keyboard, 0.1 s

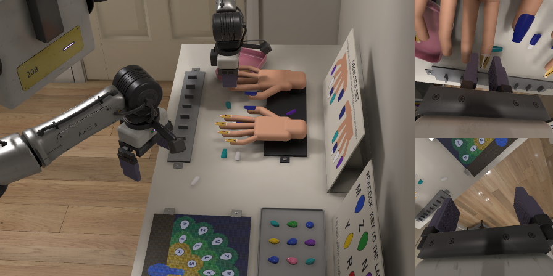R -178 956 1003, 0 100 0, -58 0 -81, 94. L -9 1159 1510, 0 100 0, -9 0 -100, 21. Base. Camera 1232, -4 67 74, 100 6 0

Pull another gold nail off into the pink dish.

L> f2
